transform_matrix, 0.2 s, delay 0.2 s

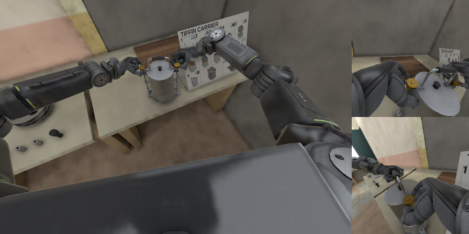R 585 -96 193, -55 63 -55, 75 66 0, 18, tips 13 18 91, 14 61 91, 5 36 62, -9 34 56, -18 33 50. L 600 54 192, -1 -84 -54, -100 1 0, 18, tips 14 -18 91, 14 -61 91, 5 -36 62, -8 -33 55, -18 -33 50. Base. Camera 117 -11 617, 45 -8 -89, -17 -98 0
right matrix: -0.361 0.751 -0.552 0.585 0.409 0.660 0.630 -0.096 0.838 0.001 -0.546 0.193; gripper: 0.018; thumb: 0.013 0.018 0.091; index: 0.014 0.061 0.091; middle: 0.005 0.036 0.062; ring: -0.009 0.034 0.056; little: -0.018 0.033 0.050
left matrix: -0.004 -1.000 -0.012 0.600 -0.542 0.013 -0.840 0.054 0.840 0.003 -0.542 0.192; gripper: 0.018; thumb: 0.014 -0.018 0.091; index: 0.014 -0.061 0.091; middle: 0.005 -0.036 0.062; ring: -0.008 -0.033 0.055; little: -0.018 -0.033 0.050
base: 0.000 0.000 0.000

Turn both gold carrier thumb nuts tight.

right matrix: -0.357 0.757 -0.547 0.583 0.412 0.653 0.635 -0.094 0.838 0.001 -0.545 0.194; gripper: 0.013; thumb: 0.014 0.023 0.091; index: 0.014 0.056 0.091
left matrix: -0.010 -1.000 -0.020 0.600 -0.549 0.022 -0.836 0.051 0.836 0.003 -0.549 0.192; gripper: 0.017; thumb: 0.014 -0.017 0.091; index: 0.015 -0.056 0.091; middle: 0.005 -0.036 0.063
